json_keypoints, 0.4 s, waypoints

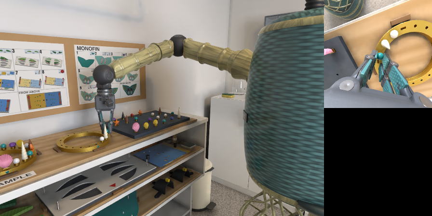R 739 -140 882, 0 0 -100, 92 39 0, 16. Base. Camera 332 661 1162, 19 -96 -21, -98 -20 0
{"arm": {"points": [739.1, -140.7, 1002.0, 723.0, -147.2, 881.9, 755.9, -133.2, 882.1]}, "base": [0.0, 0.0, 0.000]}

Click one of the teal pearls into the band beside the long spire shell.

{"arm": {"points": [738.8, -140.2, 993.2, 730.1, -143.7, 873.2, 748.9, -135.7, 873.3]}}
